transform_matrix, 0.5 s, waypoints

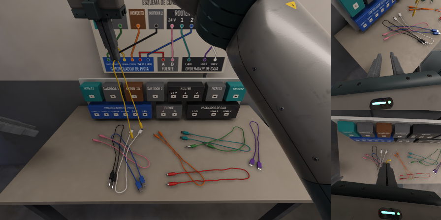R 621 170 462, 25 -3 -97, -12 -99 0, 2. L 514 506 219, 44 -36 -82, -63 -78 1, 30. Base. Head 0 36. Camera 139 2 590, 81 0 -59, 0 -100 0
right matrix: 0.959 -0.125 0.253 0.621 -0.120 -0.992 -0.033 0.170 0.255 0.001 -0.967 0.462; gripper: 0.002
left matrix: 0.645 -0.627 0.438 0.514 -0.511 -0.779 -0.363 0.506 0.569 0.010 -0.823 0.219; gripper: 0.030
base: 0.000 0.000 0.000
head: -0.002 0.628

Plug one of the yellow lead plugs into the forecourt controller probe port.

right matrix: 0.952 -0.168 0.257 0.610 -0.162 -0.986 -0.045 0.089 0.261 0.001 -0.965 0.407; gripper: 0.000
left matrix: 0.674 -0.572 0.467 0.503 -0.471 -0.820 -0.324 0.554 0.569 -0.002 -0.823 0.242
